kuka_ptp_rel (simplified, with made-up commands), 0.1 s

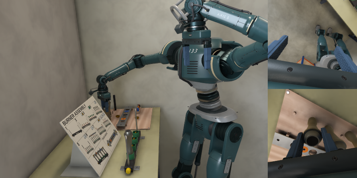R joints 65 71 -82 78 -95 73 -3, 447 -500 104, 0 0 -100, 17 -98 0, 41. L joints 146 71 -103 119 127 -115 54, 290 308 475, 1 0 -100, 0 -100 0, 110. Torso joints 478. Base. Camera 842 1045 615, -36 -90 -24, -92 39 -8

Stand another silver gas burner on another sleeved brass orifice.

R: PTP_REL {A1 0.36, A2 0.25, A3 0.18, A4 0.36, A5 0.01, A6 0.54, A7 0.10}
R: GRIP(30.6)
